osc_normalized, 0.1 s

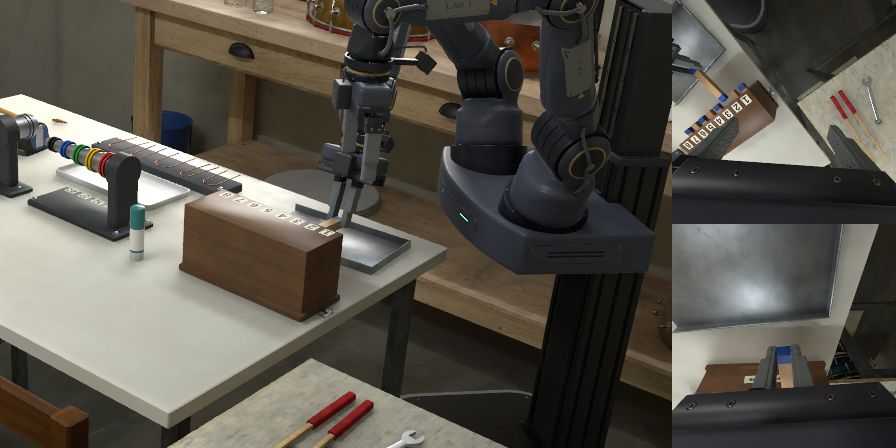R 454 171 86, 22 23 -95, -72 70 0, 16. L 495 396 283, 0 0 -100, 0 100 0, 110. Camera 897 1808 808, -24 -89 -40, -97 22 9

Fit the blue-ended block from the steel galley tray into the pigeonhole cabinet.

[0.012, 0.006, -0.007, 0.000, -0.012, -0.014, 0.99, 0.000, 0.000, 0.000, 0.000, 0.000, 0.000, -1.00]
